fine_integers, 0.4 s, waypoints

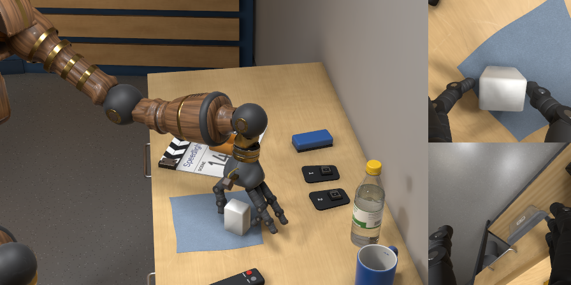R 699 -236 95, 0 0 -100, 0 100 0, 126, tips 0 -75 145, 23 74 147, 0 74 147, -23 74 147. L 701 335 46, 3 -20 -98, -99 -13 0, 68, tips 0 44 145, 23 -101 131, 0 -41 147, -23 -103 129. Camera 1464 -640 1122, -53 62 -58, 77 64 -2
69888,-23647,9461,10,-31410,7,12610,0,-7529,14510,2303,7361,14675,0,7361,14675,-2303,7361,14675,70113,33530,4614,22548,-19737,2308,6773,0,4398,14518,2303,-10064,13096,0,-4144,14660,-2303,-10279,12891

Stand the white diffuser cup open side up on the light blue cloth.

69882,-23640,9460,5,-31413,16,12610,0,-7528,14510,2303,7361,14675,0,7361,14675,-2303,7361,14675,70258,34307,4720,19454,-17086,7139,6779,0,4352,14517,2303,-10249,12941,0,-4182,14662,-2303,-10364,12848
